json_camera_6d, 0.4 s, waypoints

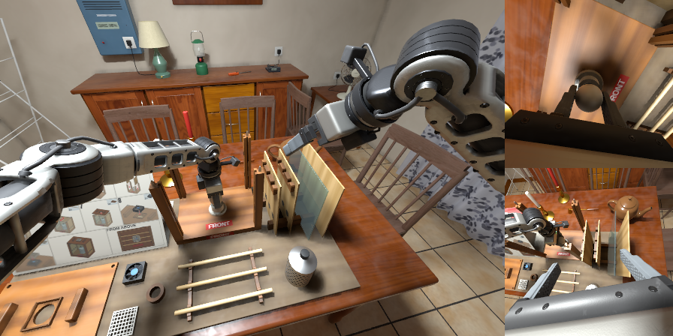R 124 -53 389, -28 24 93, 89 -30 35, 110. L -126 108 667, 0 76 65, 31 62 -72, 44. Base. Camera 608, 0 -76 -65
{"right": {"position": [0.124, -0.053, 0.389], "rotation": [-0.364, -0.923, 0.129, 0.888, -0.301, 0.348], "gripper": 0.110}, "left": {"position": [-0.126, 0.108, 0.667], "rotation": [0.949, -0.207, 0.237, 0.315, 0.619, -0.720], "gripper": 0.044}, "base": [0.000, 0.000, 0.000]}

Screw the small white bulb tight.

{"right": {"position": [0.124, -0.053, 0.389], "rotation": [-0.364, -0.923, 0.129, 0.888, -0.301, 0.348], "gripper": 0.110}, "left": {"position": [-0.126, 0.110, 0.667], "rotation": [0.825, 0.367, -0.429, -0.565, 0.539, -0.625], "gripper": 0.042}, "base": [0.000, 0.000, 0.000]}
